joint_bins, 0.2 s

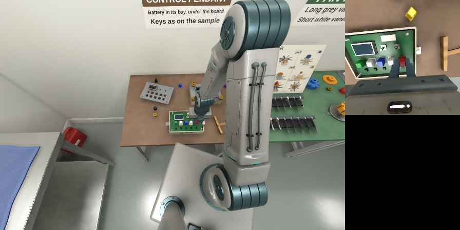R joints -27 37 0 136 -4 7 10, 364 157 56, 0 0 -100, 36 -93 0, 15. Torso joints 572. Base. Camera -16 172 785, 45 16 -88, 33 -94 0

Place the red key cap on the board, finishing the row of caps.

127 130 128 128 128 126 128 26 128 128 128 128
